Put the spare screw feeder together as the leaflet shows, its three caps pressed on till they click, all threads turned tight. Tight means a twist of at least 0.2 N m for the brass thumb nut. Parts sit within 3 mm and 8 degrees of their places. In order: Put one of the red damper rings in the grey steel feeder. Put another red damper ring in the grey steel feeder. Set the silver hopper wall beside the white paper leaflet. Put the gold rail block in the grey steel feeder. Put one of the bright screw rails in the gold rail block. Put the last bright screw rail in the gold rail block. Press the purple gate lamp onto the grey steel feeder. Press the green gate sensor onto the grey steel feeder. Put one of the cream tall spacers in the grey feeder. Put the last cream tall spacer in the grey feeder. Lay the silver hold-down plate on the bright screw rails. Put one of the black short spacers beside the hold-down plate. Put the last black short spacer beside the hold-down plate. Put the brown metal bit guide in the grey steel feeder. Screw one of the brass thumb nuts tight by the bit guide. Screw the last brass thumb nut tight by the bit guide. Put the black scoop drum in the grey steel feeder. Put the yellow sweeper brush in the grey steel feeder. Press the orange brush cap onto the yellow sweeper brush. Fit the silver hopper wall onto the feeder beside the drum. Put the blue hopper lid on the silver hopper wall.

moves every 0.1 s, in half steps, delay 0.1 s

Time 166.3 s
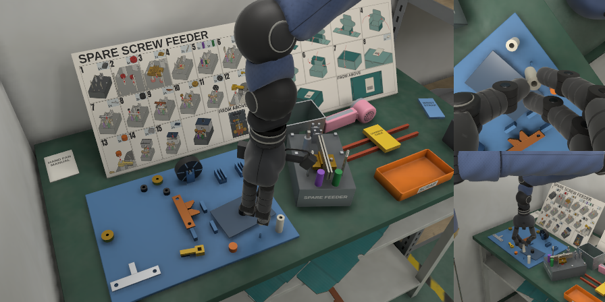C543 R516650377499600500469500405000t500489676i515517679m485504675e599517429

R519402520498508498500e551440507
R533408536498508498500e573446506
R547426552498508498500e591456502
R559452565498508500500e609472497
R566474574498508498500e608484494
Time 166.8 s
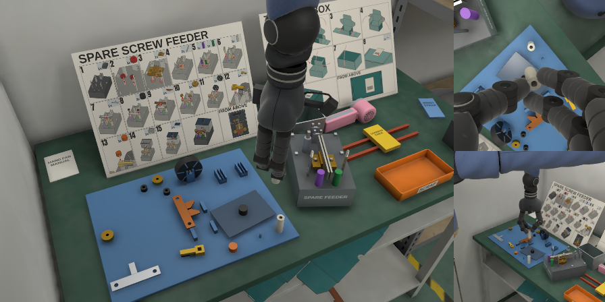C543 R525628387499600499462499407000t500489676i515517679m485504675e620503429

R566492574498508498500e597496489
R560502569500506498500e591502490
R552512556500504498500e569512489
R540516543e551508491
R526522525502500500500
